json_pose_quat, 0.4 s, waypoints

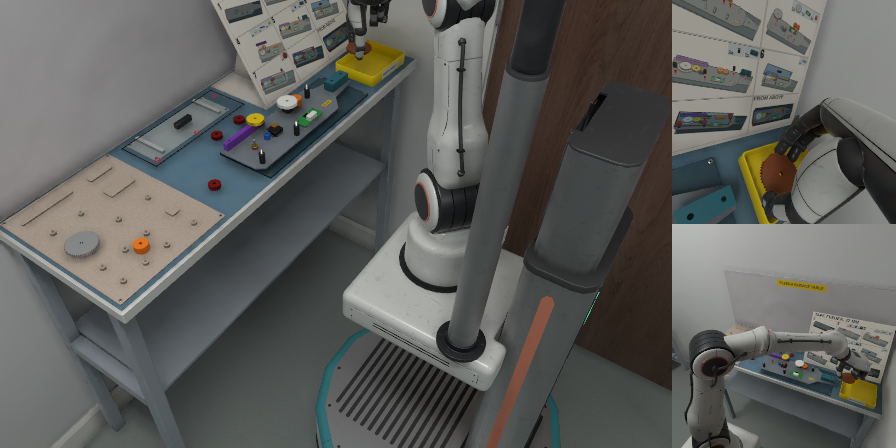R 531 -412 92, 1 1 -100, 61 -79 0, 54, tips 21 28 176, 33 102 178, 8 104 178, -14 60 80, -31 59 73. Base. Camera -232 810 872, 40 -59 -70, -83 -56 0
{"arm": {"position": [0.531, -0.412, 0.092], "rotation": [0.003, -0.946, -0.324, -0.007], "gripper": 0.054, "thumb": [0.021, 0.028, 0.176], "index": [0.033, 0.102, 0.178], "middle": [0.008, 0.104, 0.178], "ring": [-0.014, 0.060, 0.080], "little": [-0.031, 0.059, 0.073]}, "base": [0.000, 0.000, 0.000]}

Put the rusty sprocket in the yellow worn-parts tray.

{"arm": {"position": [0.532, -0.469, 0.082], "rotation": [-0.007, -0.981, -0.195, 0.000], "gripper": 0.039, "thumb": [0.024, 0.056, 0.170], "index": [0.032, 0.089, 0.175], "middle": [0.008, 0.090, 0.174], "ring": [-0.015, 0.060, 0.080], "little": [-0.030, 0.059, 0.072]}}
